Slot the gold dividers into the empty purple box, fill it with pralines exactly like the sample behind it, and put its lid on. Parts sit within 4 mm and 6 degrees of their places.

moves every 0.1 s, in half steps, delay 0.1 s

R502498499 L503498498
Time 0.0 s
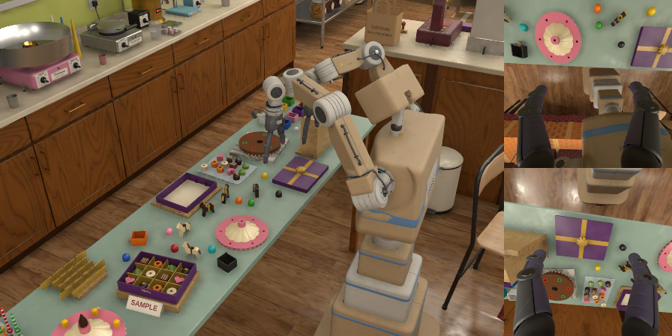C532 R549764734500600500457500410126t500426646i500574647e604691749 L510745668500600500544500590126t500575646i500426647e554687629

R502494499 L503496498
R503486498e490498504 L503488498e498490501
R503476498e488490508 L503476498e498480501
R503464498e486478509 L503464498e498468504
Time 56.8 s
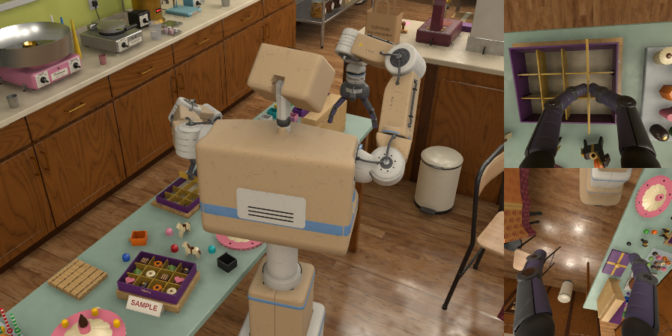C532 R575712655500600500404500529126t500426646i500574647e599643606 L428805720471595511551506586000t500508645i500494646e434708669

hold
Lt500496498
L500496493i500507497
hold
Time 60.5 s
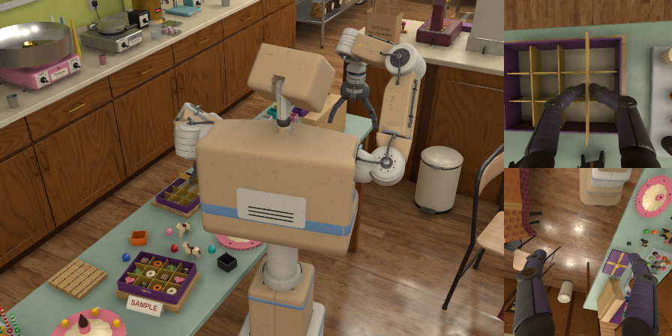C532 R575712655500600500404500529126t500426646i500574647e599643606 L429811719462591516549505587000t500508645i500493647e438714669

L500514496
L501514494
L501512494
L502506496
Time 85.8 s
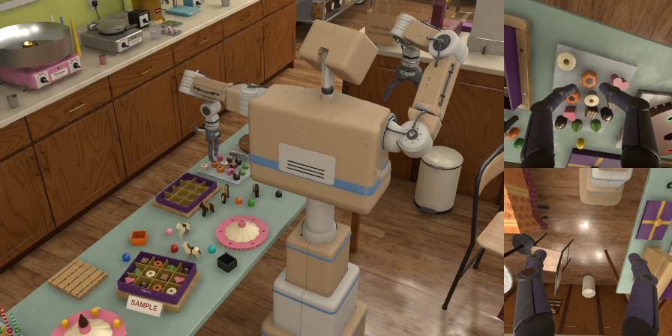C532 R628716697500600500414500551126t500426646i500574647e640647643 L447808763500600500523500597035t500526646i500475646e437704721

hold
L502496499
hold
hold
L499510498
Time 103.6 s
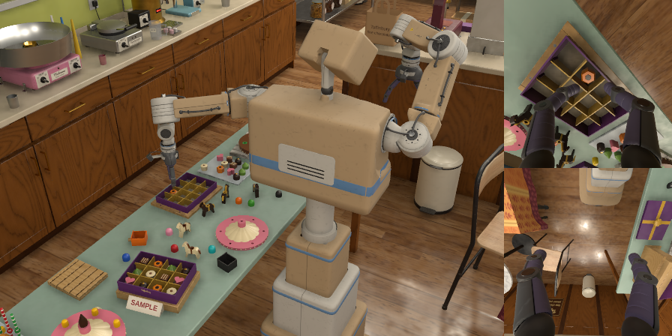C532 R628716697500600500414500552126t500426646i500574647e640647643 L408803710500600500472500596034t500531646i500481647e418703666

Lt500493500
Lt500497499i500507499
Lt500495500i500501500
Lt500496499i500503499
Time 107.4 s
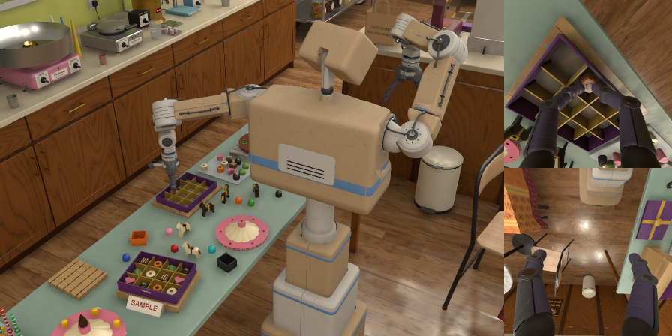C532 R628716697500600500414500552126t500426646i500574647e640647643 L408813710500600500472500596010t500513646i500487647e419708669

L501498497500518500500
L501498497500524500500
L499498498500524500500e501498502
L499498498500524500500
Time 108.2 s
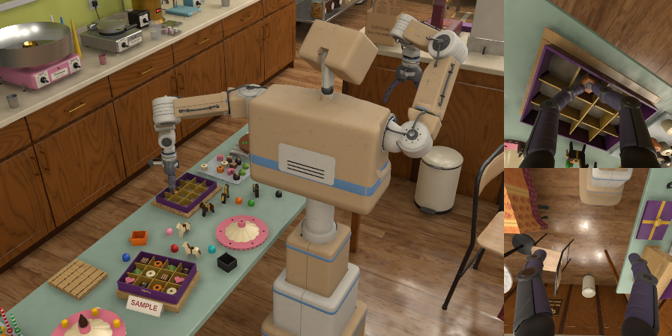C532 R628716697500600500414500552126t500426646i500574647e640647643 L408813710500600500499500600009t500513646i500488647e418706671

L500498496500506500500
hold
hold
Li500502499
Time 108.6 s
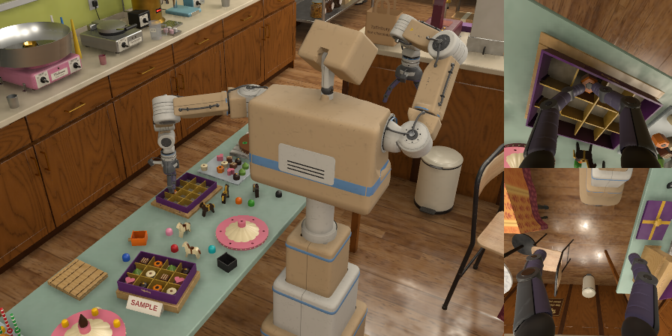C532 R628716697500600500414500552126t500426646i500574647e640647643 L408813710500600500506500600009t500514646i500488647e418705671

Lt500501500i500499500
Lt500503500i500496500
Lt500504500i500495500
hold
L502498499t500504500
L502484499t500503501
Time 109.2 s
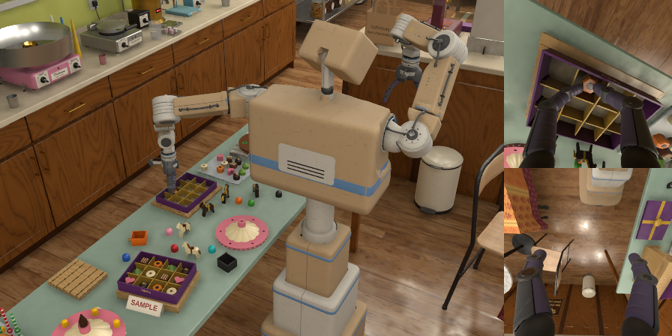C532 R628716697500600500414500552126t500426646i500574647e640647643 L408813710500600500506500600015t500516646i500485646e418705671

L502456499
L515432509500498500500t500500501e500468486
L540422529500494500500t500499500e499472498
L565436554500490500500e500484526
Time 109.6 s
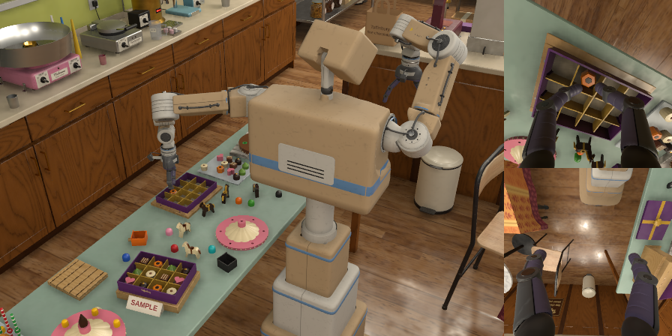C532 R628716697500600500414500552126t500426646i500574647e640647643 L409805711500600500505500600019t500519646i500483646e418701669

L584464572500486500500e499504558
L593488583499484498500
L598496587499482498500
L595496582500482500500
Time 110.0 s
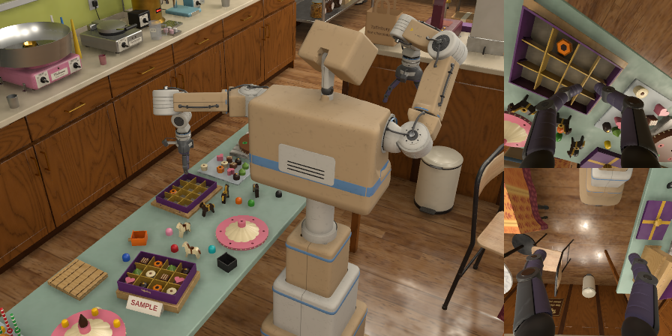C532 R628716697500600500414500552126t500426646i500574647e640647643 L424797725500600500496500600018t500518646i500483646e418700679

L595496579502484499500
L596496581502484499500
L595496582500482500500
L596496584500482500500
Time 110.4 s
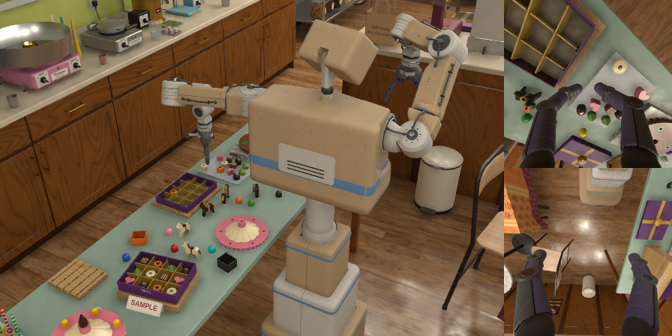C532 R628716697500600500414500551126t500426646i500574647e640647643 L444797742500600500484500599018t500518646i500483646e423702700

L595496582502482499500
L594506580502482499500
L584522572500484500500e583502589
L567536557500490500500
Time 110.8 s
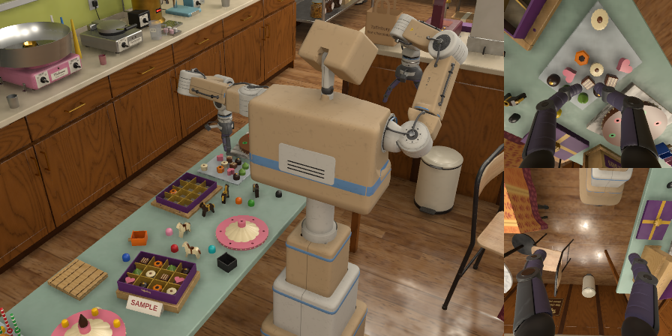C532 R628716697500600500414500551126t500426646i500574647e640647643 L464798760500600500471500596018t500518646i500483646e437702721

L538546533
L513542506
L501520497
hold
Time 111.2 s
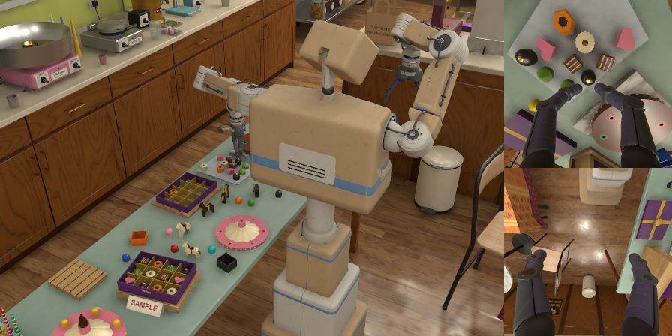C532 R628716697500600500414500551126t500426646i500574647e640647643 L473807768499600499467501594018t500518646i500483646e449705732

hold
hold
Lt500507500i500492500
hold
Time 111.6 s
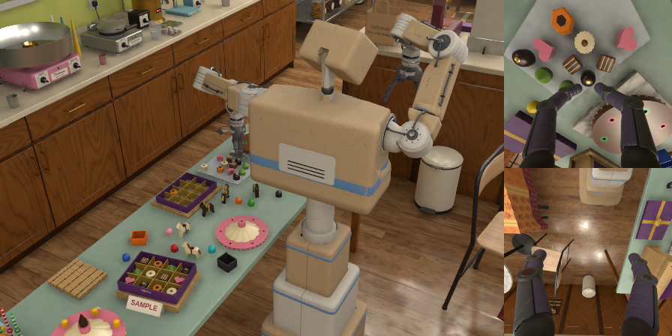C532 R628716697500600500414500552126t500426646i500574647e640647643 L473808768500600499467501594018t500518646i500483646e449705732

hold
hold
hold
hold
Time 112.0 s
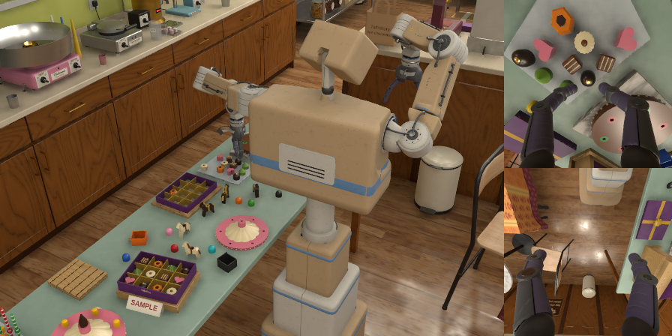C532 R628716697500600500414500552126t500426646i500574647e640647643 L473808768500600499467500595033t500525646i500476646e449705732

L501504497
L501520497
L500530496
L500530496
L500520496
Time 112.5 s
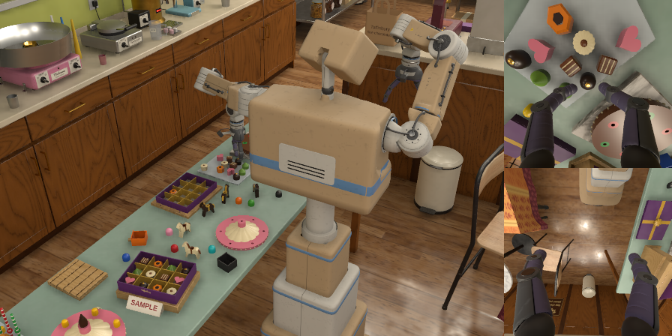C532 R628716697500600500414500552126t500426646i500574647e640647643 L473812768500600499467501594033t500525646i500475646e450707733

L501508497
hold
hold
hold
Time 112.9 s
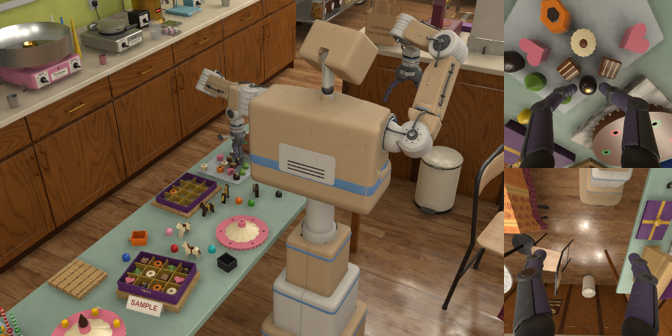C532 R628716697500600500414500552126t500426646i500574647e640647643 L473815768500600499467501595033t500525646i500475646e451708733

Lt500494500i500505500
hold
Lt500494500
Lt500499500i500501500
Lt500496499i500505499
Lt500496498
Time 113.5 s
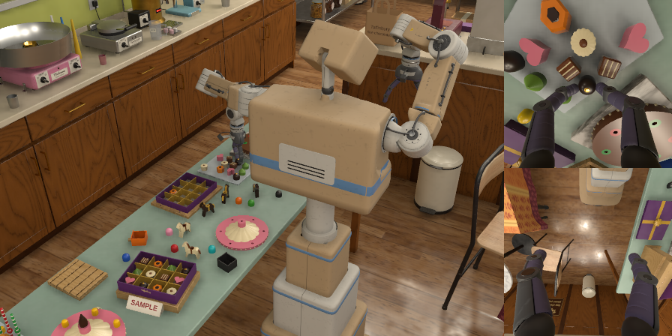C532 R628716697500600500414500552126t500426646i500574647e640647643 L473815768500600499467500594025t500520647i500478647e451708733

L500480496t500495498i500506498
L500452496
L491424489
L474406474
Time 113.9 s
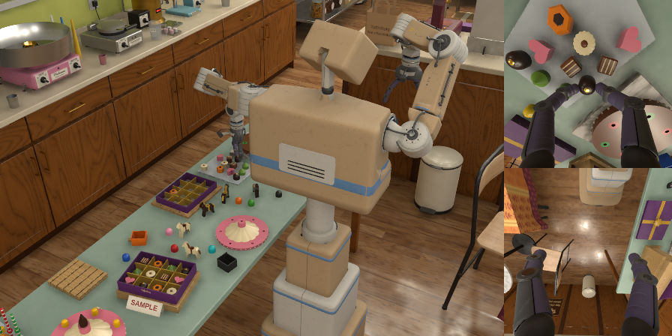C532 R628716697500600500414500551126t500426646i500574647e640647643 L473809768500600500467500595023t500519646i500479646e449706732

L446420452500502500500
L418452431500504500500
L404484419500504500500
L400494414498504501500
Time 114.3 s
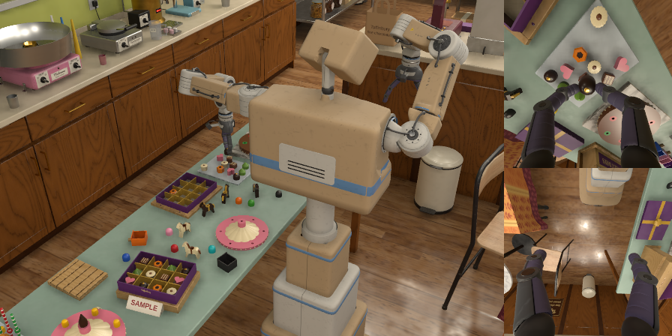C532 R628716696500600500414500552126t500426646i500574647e640647643 L460796757500600500469500595023t500519646i500479646e435702720

L399496412498504501500e446506399
L401496416500506500500e455508399
L403498415500506500500e463502398
L399498412e473498398
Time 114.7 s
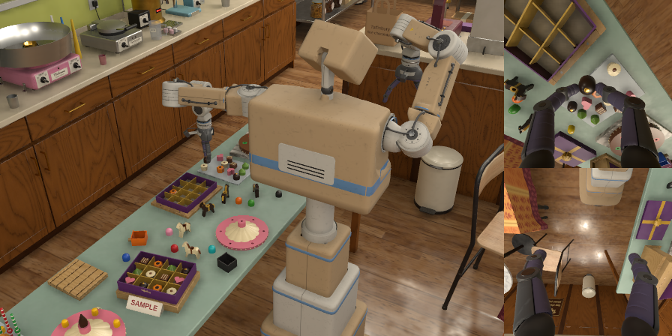C532 R628716697500600500414500552126t500426646i500574647e640647643 L439796740500600500472500596023t500519646i500479646e423703698

L401504416498504501500e484494415
L406514420500506500500e491494425
L426528436e494504454
L456544461
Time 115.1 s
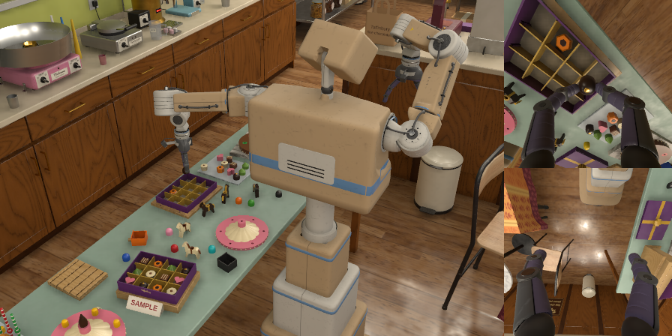C532 R628716697500600500414500551126t500426646i500574647e640647643 L418799724501600500476500597023t500519646i500479646e418702679

L483540485
L495520496
L500502496
hold
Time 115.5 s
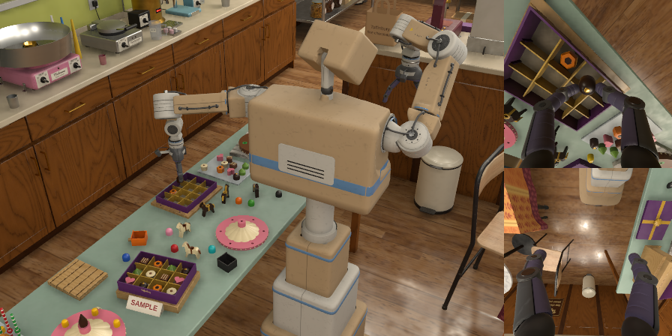C532 R628716697500600500414500552126t500426646i500574647e640647643 L414805721500600500476500597023t500519646i500479646e418704676

R501498494
hold
L500500500
L500512500
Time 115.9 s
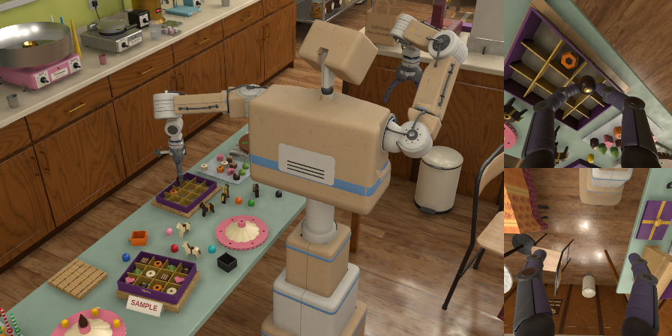C532 R628716697500600500414500552126t500426646i500574647e640647643 L414805720500600500476500597023t500519646i500479646e418704676

L498526501
L498530501
L500526500
L501514497
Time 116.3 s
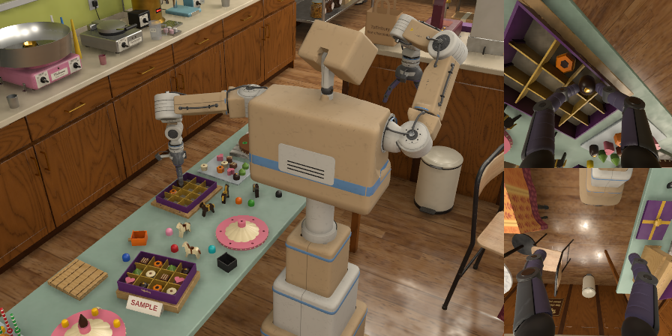C532 R628716697500600500414500552126t500426646i500574647e640647643 L414811721500600500476500597023t500519646i500479646e419706679

hold
hold
hold
Lt500498500i500504499
Lt500499500i500501500
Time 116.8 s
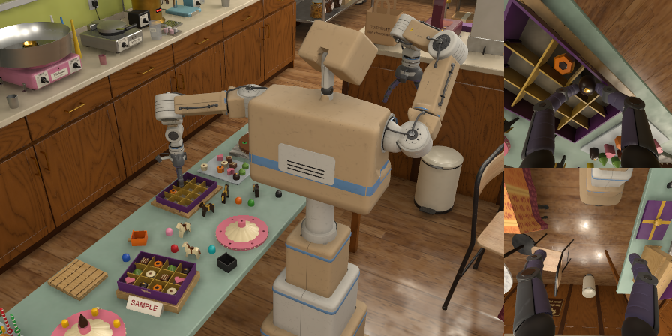C532 R628716697500600500414500552126t500426646i500574647e640647643 L414812721500600500476500597023t500519646i500479646e419707680

Lt500501500i500499500
Lt500502500i500498500
hold
hold
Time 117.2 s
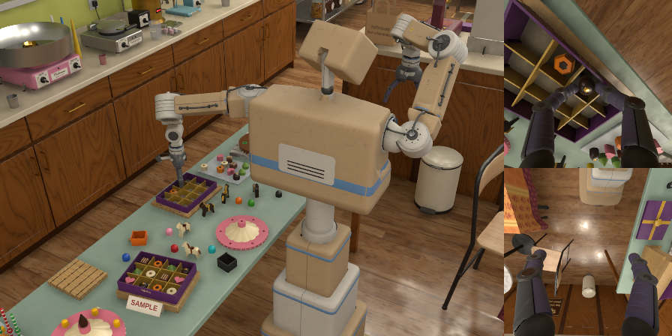C532 R628716697500600500414500552126t500426646i500574647e640647643 L414812721500600500476500597025t500519646i500477647e419707680

Li500501500
Lt500502500
hold
Lt500503500
hold
L501492497t500507501i500497500
L502468499t500508501
L508440502t500508501i500497500e496482483
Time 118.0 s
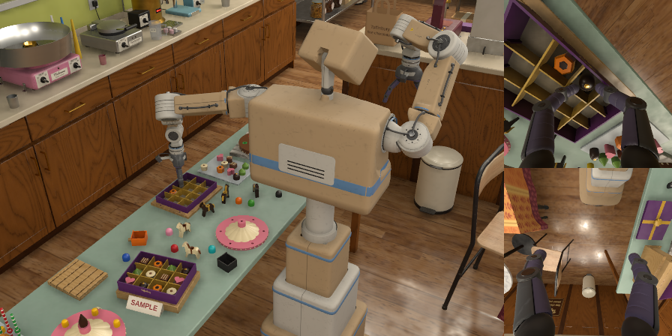C532 R628716697500600500414500552126t500426646i500574647e640647643 L414812721500600500476500597026t500520645i500478647e419707679

L537426517
L566430534500498500500t500501500i500499500
L594452551500496500500t500499500i500499500
L609480559498496501500
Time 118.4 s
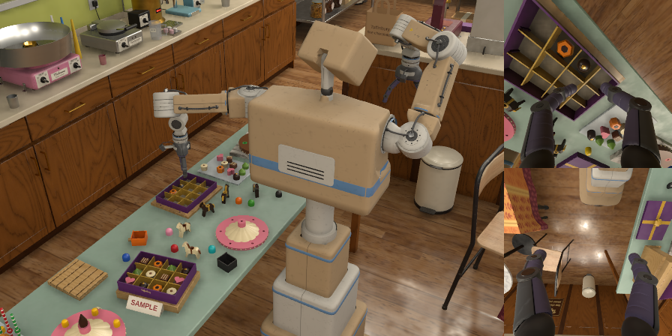C532 R628716696500600500414500552126t500426646i500574647e639648643 L421799725500600501475499597037t500528646i500475647e418703678

L613494563499496498500
L615496562499494498500
L616496559
L616496559500496500500
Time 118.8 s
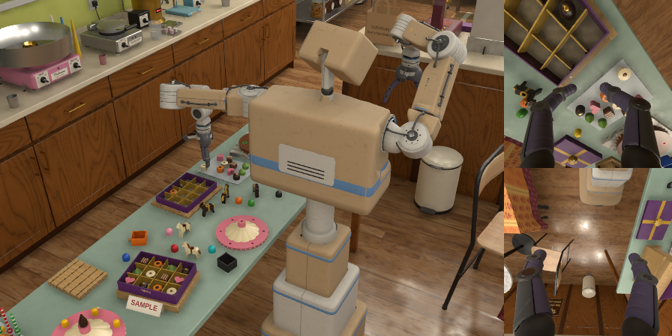C532 R628716697500600500414500552126t500426646i500574647e639648643 L444797738500600500472500596036t500527646i500474647e422703696

L615496562502494499500
L613498563e571492609
L605512557499496498500e580492601
L596528550500496500500e586498587
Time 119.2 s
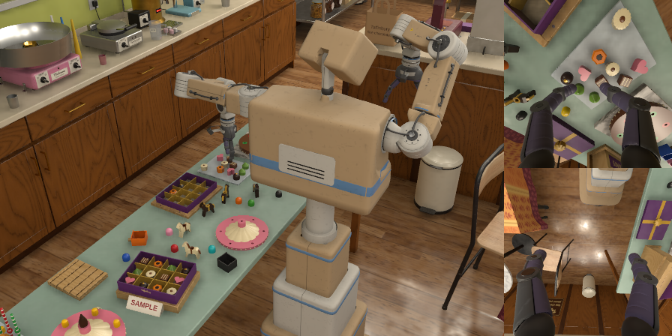C532 R628716697500600500414500552126t500426646i500574647e640647643 L467797751499600500469500595036t500527646i500474647e434702718

L563544531e565512558
L529548512e541516531
L506532501
hold
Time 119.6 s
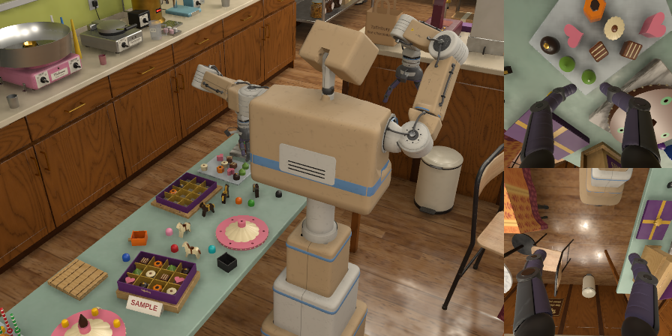C532 R628716697500600500414500551126t500426646i500574647e640647643 L481806759499600499467500594036t500527646i500474647e448703731

hold
hold
L501514497
L500532496
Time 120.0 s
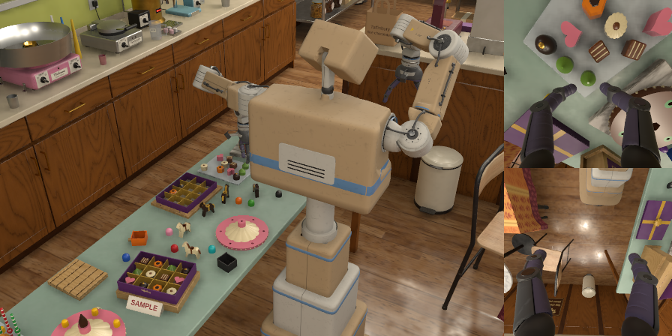C532 R628716697500600500414500551126t500426646i500574647e640647643 L481808759499600500467500594036t500527646i500474647e449704732

L500538496
L501530497
L501516497
hold
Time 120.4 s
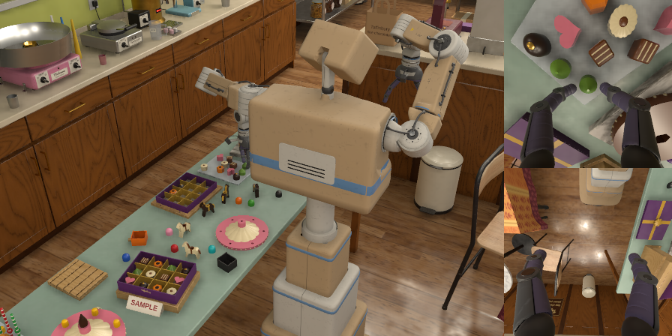C532 R628716697500600500414500552126t500426646i500574647e640647643 L481815759499600500467500594036t500527646i500474647e451707733

hold
hold
Lt500495500i500505500
hold
Lt500495500i500505500
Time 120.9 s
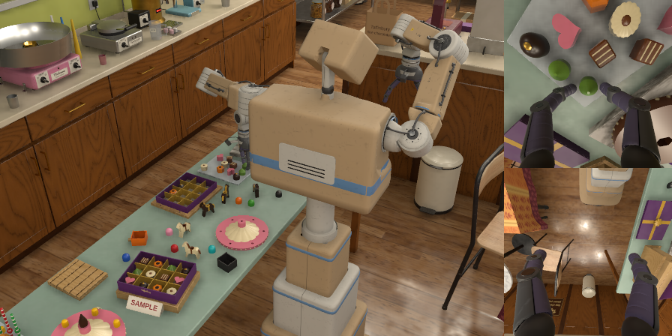C532 R628716697500600500414500552126t500426646i500574647e640647643 L481816759500600500467500594034t500526646i500475647e451708733

Lt500495500i500505500
Lt500499500i500501500
Lt500497499i500505498
L501482497
L501454497t500495498i500507498
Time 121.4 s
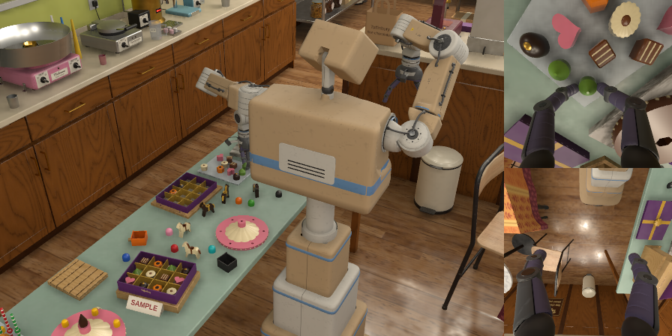C532 R628716697500600500414500552126t500426646i500574647e640647643 L481816759500600500467500594026t500522646i500479647e451707733

L489424490i500506499
L471406476t500496499
L444420457500502500500
L416450439500504500500
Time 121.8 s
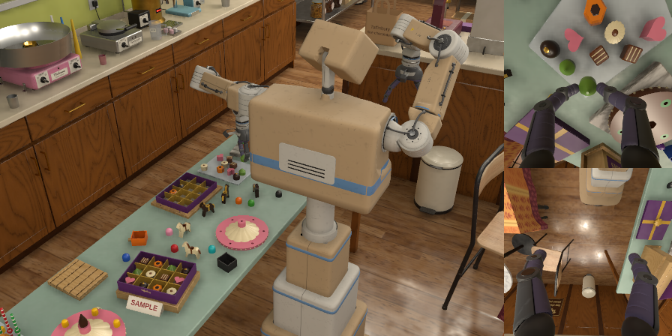C532 R628716697500600500414500551126t500426646i500574647e640647643 L479803757500600500467500594025t500521646i500479647e444702728

L400482428498506501500
L394494423498506501500e433514395
L397496423500506500500
L400498424499506498500e453502392
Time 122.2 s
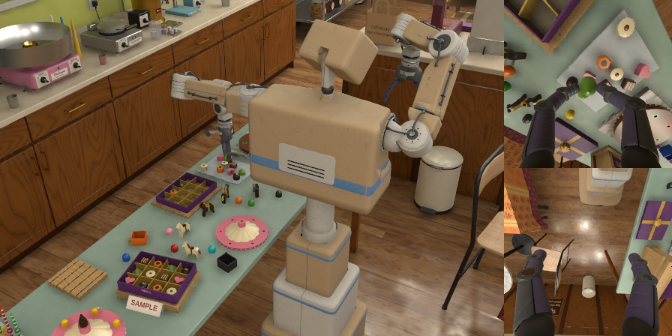C532 R628716697500600500414500552126t500426646i500574647e640647643 L459797744500600500471500596025t500521646i500480647e428702709

L398504425498506501500
L400514428499506503500
L421530443501504502500
L454544465
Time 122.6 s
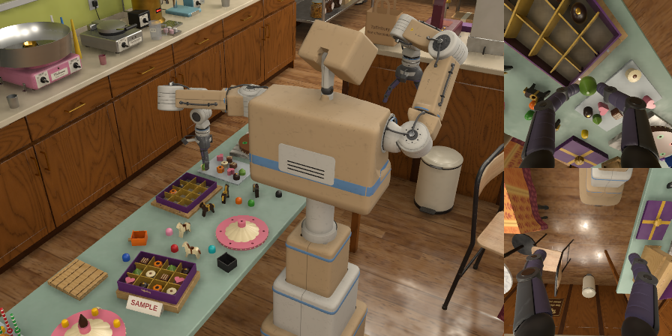C532 R628716696500600500414500552126t500426646i500574647e640647643 L438799729500600500475500597025t500521646i500480647e420702687

L483540485e501512502
L497520495e502512506
hold
hold
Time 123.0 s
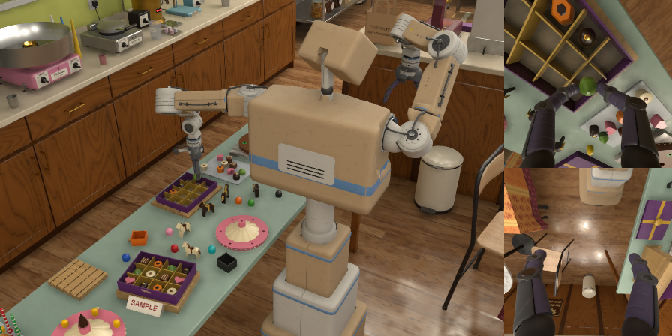C532 R628716697500600500414500552126t500426646i500574647e640647643 L432806725500600500475500597025t500521646i500480647e419703684

hold
hold
L502508499500502500500
L502518499
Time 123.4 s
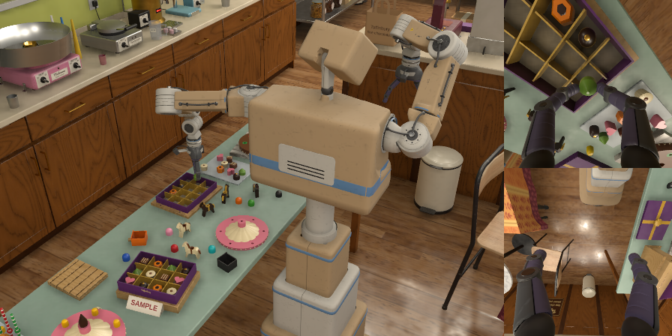C532 R628716696500600500414500552126t500426646i500574647e640647643 L432806725500600500475500597025t500521646i500480647e419703684

L501524497500502500500
L501520497
L501510497
hold
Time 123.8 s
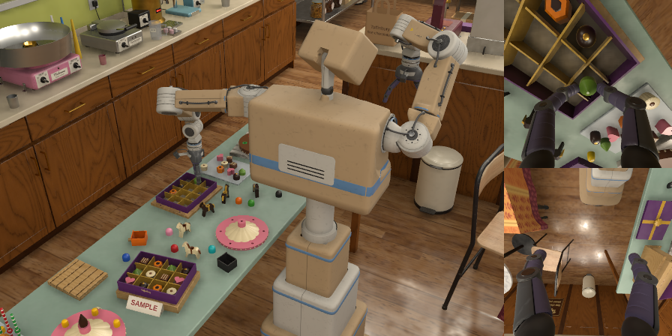C532 R628716697500600500414500552126t500426646i500574647e640647643 L432811725500600500477500597025t500521646i500480647e420704686

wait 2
Lt500498499i500503499
Lt500499500i500501500
Lt500502500i500498500
Lt500503500i500497500
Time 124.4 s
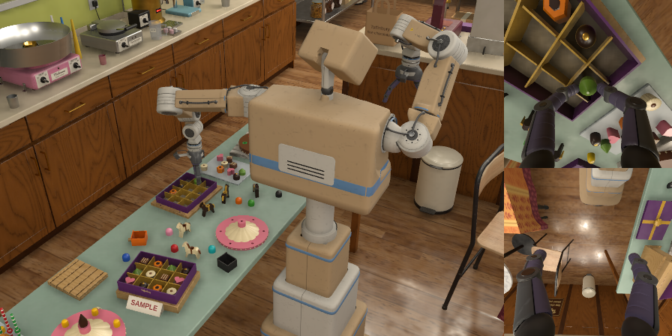C532 R628716697500600500414500552126t500426646i500574647e640647643 L432812725500600500477500597026t500521646i500479647e420704687

hold
hold
hold
Lt500502500
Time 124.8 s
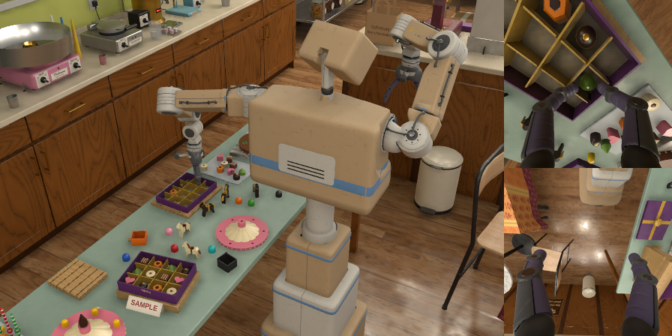C532 R628716697500600500414500552126t500426646i500574647e640647643 L432812725500600500477500597030t500523646i500477647e420704687

Li500499500
hold
Li500498500
hold
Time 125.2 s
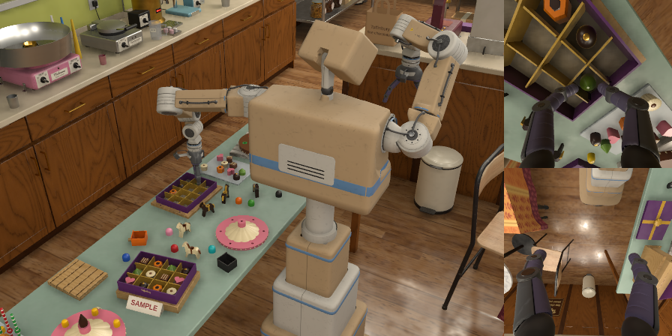C532 R628716697500600500414500552126t500426646i500574647e640647643 L432812725500600500477500597031t500524646i500476647e420704687

Lt500502501
hold
Lt500503501
L502498499t500496500i500504500
L502500499t500495500i500505500
L503502498t500495500
L502502496t500495500i500505500
L502502496t500495500i500505500
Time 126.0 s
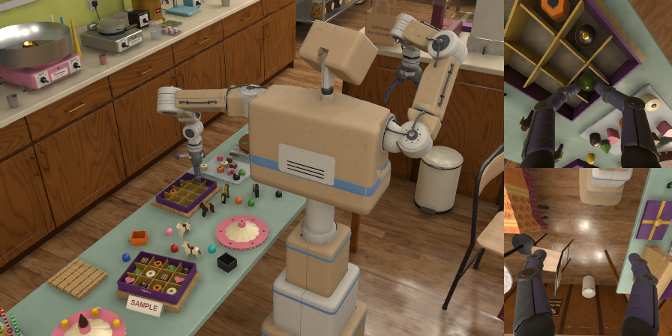C532 R628716697500600500414500552126t500426646i500574647e640647643 L432812725500600500477500597021t500519646i500481647e420705687

L501502497t500495500i500505500
L501500497t500495500i500505500
L502498496t500495500i500505500
Lt500495500i500505500
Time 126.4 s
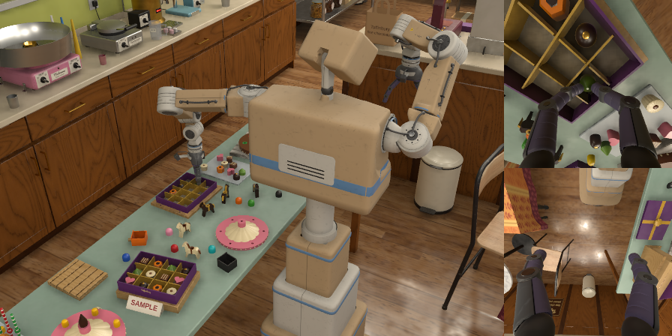C532 R628716697500600500414500552126t500426646i500574647e640647643 L432813725500600500477500597010t500512646i500486647e420705688

L502496496t500499500i500501500
Lt500499499i500503499
Li500503498
Lt500497499i500505498
L499498498i500504499
L496498498
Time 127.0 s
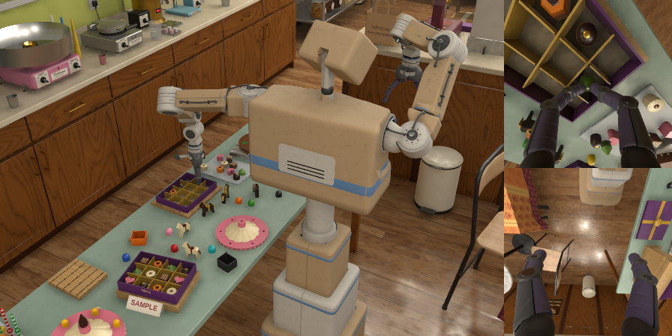C532 R628716697500600500414500552126t500426646i500574647e640647643 L432813725500600500477500597006t500511646i500489646e420705688

L496498498t500497499
hold
L499498498
hold
hold
